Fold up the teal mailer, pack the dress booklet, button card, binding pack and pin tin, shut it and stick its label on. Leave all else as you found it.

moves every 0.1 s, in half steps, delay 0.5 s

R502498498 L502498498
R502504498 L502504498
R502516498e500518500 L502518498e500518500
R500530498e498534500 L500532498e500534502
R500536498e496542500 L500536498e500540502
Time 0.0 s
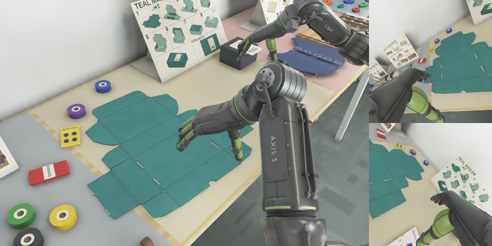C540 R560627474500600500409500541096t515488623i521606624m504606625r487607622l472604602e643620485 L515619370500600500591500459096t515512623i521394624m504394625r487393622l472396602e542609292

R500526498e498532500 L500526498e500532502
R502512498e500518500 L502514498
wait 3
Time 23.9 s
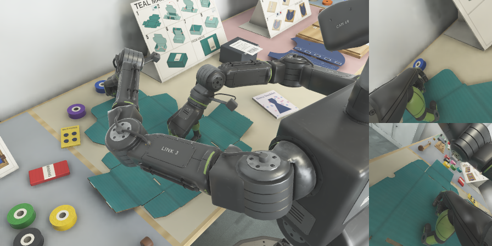C540 R502668418500600500425500434030t516516607i516579607m506543575r490540567l478539560e587631466 L450664473503600497565496424034t515484607i515414610m506457574r490460566l479461560e470627380

L526510480504502504500e488508473
L519508492498504498500i502515497e495498492
L497498506490502495500i499503504
Ri498504502 L476478526491500491500i497486508
L466484539489500489500i497482508
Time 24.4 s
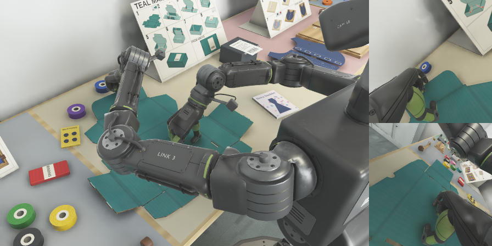C540 R502668418499600500425499434030t516516607i516578608m506543575r490540567l478539560e587631466 L452658471496600505566507425029t515484607i517424603m506457574r490460566l479461560e467628375

L460488543487500489500i497484505
L464488541489500491500
Ri498503502 L478492526494500495500
Ri499503502
hold
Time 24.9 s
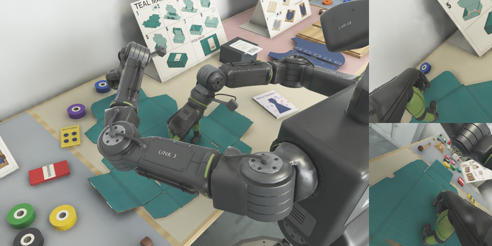C540 R502668418499600500424499435030t516516607i516578608m506543575r490540567l478539560e587631466 L451655473500600500565500424026t515484607i517430606m506457574r490460566l479461560e469624379

hold
Li500500501
Ri499502502 Lt501501504i500497506m500500504
Lt504508512i501488514m499495522
Lt500518516i504479516m499471544
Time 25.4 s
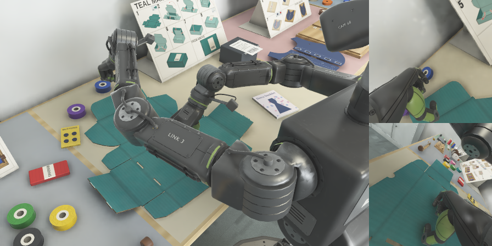C540 R502668418499600500424499435030t516516607i516579607m506543575r490540567l478539560e587631466 L447653478505600495565493424030t515484607i516422607m506457574r490460566l479461560e474619389

Lt498524512i505478511m500448545
Lt499519505i505488504m501444528
Lt499511500i504497501m501465507
Li503498500m501482500
Li502498499
Ri499501502
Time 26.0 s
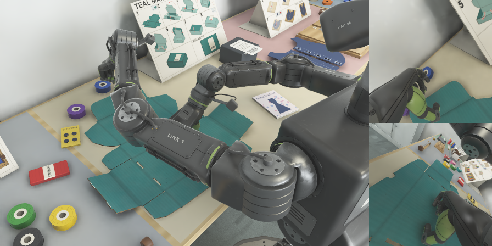C540 R502668418499600500424499435030t516516607i516578607m506543575r490540567l478539560e587631466 L447653478504600495565493424057t517496621i518404624m505444609r490460566l479461560e474619388

Lt500495501i500506500m500507500
L498506500496500498500t500489501i500510500m500512500
L498508498494500495500t500485501m500512500
Rt495499501 L500510496494500495500t499487500i501510500m500512500
L498510496494498495500t499489500i501505500m500511500
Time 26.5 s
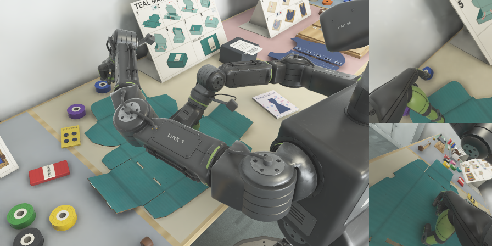C540 R502668418499600500424499435030t516516607i516578607m506543575r490540567l478539560e587631466 L447653478504600495565493424096t515512623i523396625m506394625r490460566l479461560e474619388

L498510498494498495500t500489500i500507500m500507499r500500499l500500499
L498510498496500496500t500496500i500503500m500504500r500499500l501500500
Ri499501502 L498512498496500496500t501492500i499504500m500504500
L498514498494500495500t501478497i499511500m500512499r500499498l500500498
L500514500494500495500t500502500i500501500m500501500r500501500l500501500
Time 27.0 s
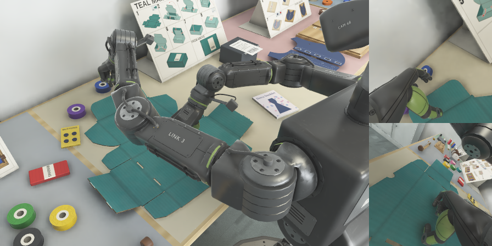C540 R502668418499600500424499435030t516516607i516578608m506543575r490540567l478539560e587631466 L447655477507599491565489425071t515496624i524410626m506409625r490460566l479461560e475619390

Rt496499501 L498514500496498496500m500497500l500500501
L498520500i501495500r500500501l500500501
L500524498
L500522496
L503516494
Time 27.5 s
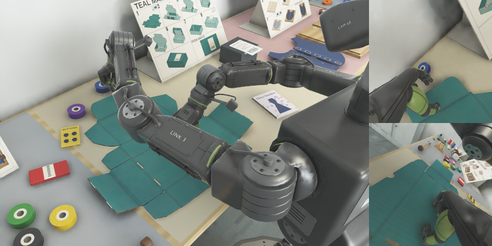C540 R502668418499600500424500435030t516516607i516578608m506543575r490540567l478539560e587631466 L447658476511599487565483426042t516478624i523420626m506421625r490459565l479461558e477619392

L509508489
L514506483500500500500
L512504483509500509500
Ri499500502 L512502483521500518500i500502500e459526436
L512500483526500522500
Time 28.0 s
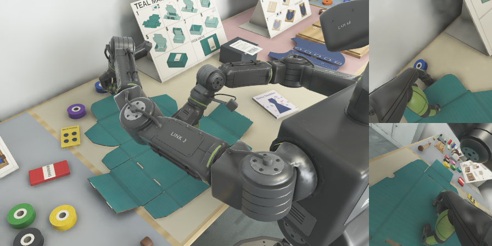C540 R502668418499600500424500434030t516516607i516578608m506543575r490540567l478539560e587631466 L448662476512598486565481427060t515490624i524416626m506416625r490460566l479461559e476621391

Rt496500501 L513500485526500522500
L513498485524502522500
L515496485524502520500
L518496483524500520500i499503500
L518496481522500520500i499504500
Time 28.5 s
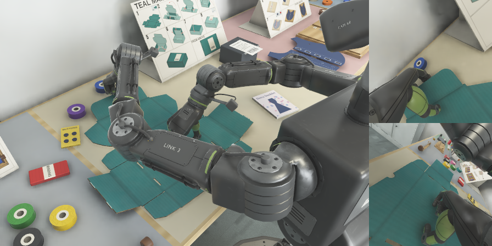C540 R502668418499600500424500434030t516516607i516578608m506543575r490540567l478539560e587631466 L451663472502600497567496425060t515490624i524416626m506416625r490460566l479461559e468627377

L522496478519502516500i499506500
L524494474511502511500i500507500
L527492470498500500500i500508500e492494479
L527492470487500489500e493482493
L527496470479500482500i500507500e494480499
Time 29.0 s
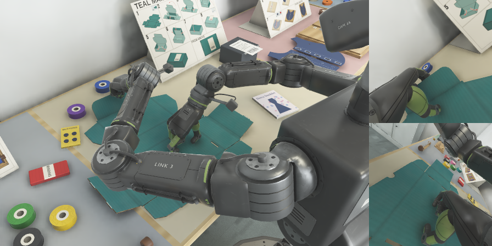C540 R502668418499600500425499434030t516516607i516578608m506543575r490540567l478539560e587631466 L454661468481596521564528429062t515491624i524412625m506416625r490460566l479461559e464634364

L525502472476500480500i500506501m500502500
L522508476476500480500i500507501m500503500
L518512481478502482500m500504500
Ri499500501 L511512487483502486500i500508500
L502508496491500493500i500508500m500505500
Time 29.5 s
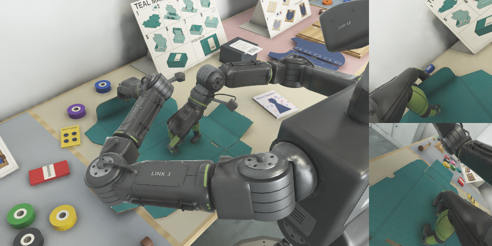C540 R502668418499600500425499434030t516516607i516578608m506543575r490540567l478539560e587631466 L461658461480595523563530429062t515491624i523414625m506414625r490460566l479461559e462632360

L489492513494500495500i500507499
Rt497500501 L473478530494500495500
L462482543494500495500i500503499
L455496550496500496500m500499500
L449504556496500496500i500498500m500498500
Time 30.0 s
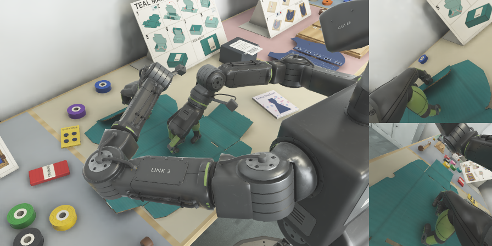C540 R502668418499600500425499434030t516516607i516578608m506543575r490540567l478539560e587631466 L466660455494600507566509425061t515491624i524416626m506414625r490460566l479461559e462631361

L447506558494500495500i500497501
Ri500499502 L465504537i500495501
L485502515i500496500m500499500
Rt496499501
L498500500500500500500
